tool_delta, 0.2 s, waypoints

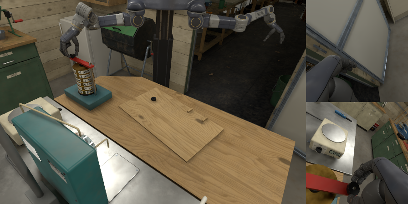R -440 454 1019, 0 100 -1, -82 -1 -57, 28, tips 15 24 125, 24 65 125, 6 69 126, -10 43 56, -22 42 51. L 953 525 1502, 0 100 0, -96 0 29, 96, tips 15 12 123, 21 -106 124, 4 -106 125, -13 -107 122, -28 -104 102. Base. Camera 1593, 1 61 79, 100 -2 0

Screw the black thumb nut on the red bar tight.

R498500500500500500516t500490499i500513500m500508500r500496503l500499504 L500500500 B500500500
